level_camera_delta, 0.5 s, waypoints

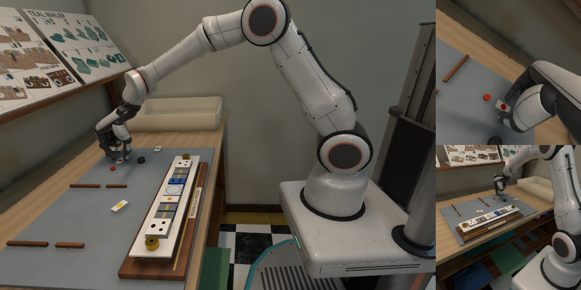R -385 389 736, 0 100 0, -98 0 19, 14, tips 21 41 177, 21 92 178, 9 61 105, -14 57 94, -31 55 85. Base. Camera 429, -3 45 89, 100 6 0

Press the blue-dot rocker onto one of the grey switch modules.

R500509501500500500494t500506500i501494500m500500500r500500500l500500500
